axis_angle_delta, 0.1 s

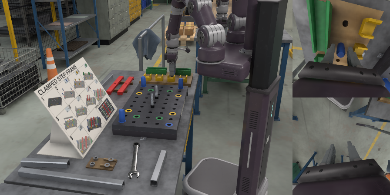R 233 -382 180, 0 0 -100, 75 66 0, 40. L 383 -34 33, -1 0 -100, -36 93 0, 40. Base. Camera -473 1485 643, 52 -75 -40, -83 -56 -3

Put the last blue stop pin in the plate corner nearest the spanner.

right position: 0.0 0.0 0.0
left position: 0.0 -0.1 -0.1; rotation: -0.24 -0.97 0.00 0.4; gripper: 2.1
